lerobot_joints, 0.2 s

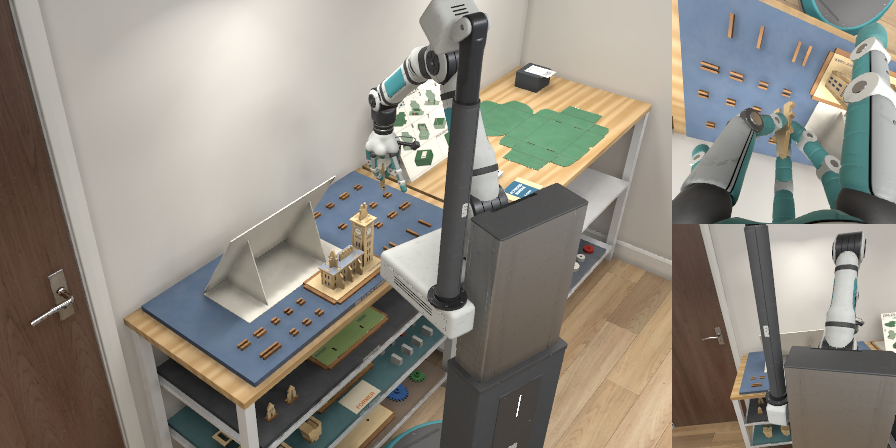R joints 8 23 109 -1 48 -80, 553 -71 257, -1 -1 -100, 30 95 -1, 3, tips 0 -9 146, 100 -33 140, 6 7 147, -6 8 148, -100 -32 140. Torso joints 794. Base. Camera -1023 1081 1461, 69 -43 -58, -54 -84 -1
{"j1.pos": 8.0, "j2.pos": 22.7, "j3.pos": 109.5, "j4.pos": -0.6, "j5.pos": 48.0, "j6.pos": -80.3, "grip.pos": 2, "thumb_x.pos": 0.0, "thumb_y.pos": -9.1, "thumb_z.pos": 145.6, "index_x.pos": 100.2, "index_y.pos": -32.7, "index_z.pos": 139.8, "middle_x.pos": 5.6, "middle_y.pos": 7.4, "middle_z.pos": 146.7, "ring_x.pos": -6.2, "ring_y.pos": 7.9, "ring_z.pos": 147.6, "little_x.pos": -99.8, "little_y.pos": -32.4, "little_z.pos": 140.1, "t1.pos": 794.2, "forward.pos": 0.0, "left.pos": 0.0, "turn_left.pos": 0.0}

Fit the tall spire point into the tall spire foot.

{"j1.pos": 4.6, "j2.pos": 18.0, "j3.pos": 112.7, "j4.pos": -0.5, "j5.pos": 50.0, "j6.pos": -86.0, "grip.pos": 0, "thumb_x.pos": 0.0, "thumb_y.pos": 4.1, "thumb_z.pos": 137.1, "index_x.pos": 100.1, "index_y.pos": -32.5, "index_z.pos": 140.2, "middle_x.pos": -4.4, "middle_y.pos": -6.2, "middle_z.pos": 136.2, "ring_x.pos": 1.8, "ring_y.pos": -0.8, "ring_z.pos": 140.9, "little_x.pos": -100.4, "little_y.pos": -32.5, "little_z.pos": 139.9, "t1.pos": 794.2, "forward.pos": 0.0, "left.pos": 0.0, "turn_left.pos": 0.0}
